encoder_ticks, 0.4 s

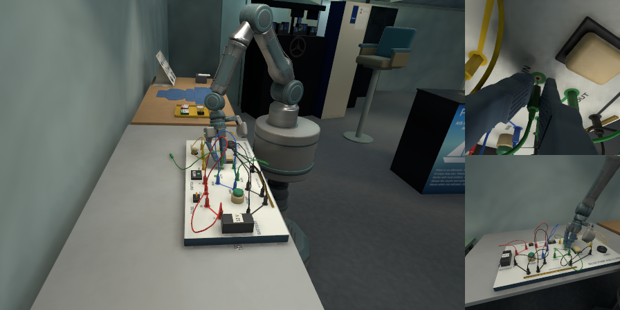R joints -50 33 124 55 30 -123, 248 418 63, -26 32 -91, -83 -56 4, 12. Torso joints 192. Base. Camera 5 1491 629, 17 -88 -44, -97 -22 7
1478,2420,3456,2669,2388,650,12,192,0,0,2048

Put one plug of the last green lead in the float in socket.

1479,2428,3456,2681,2384,637,8,192,0,0,2048
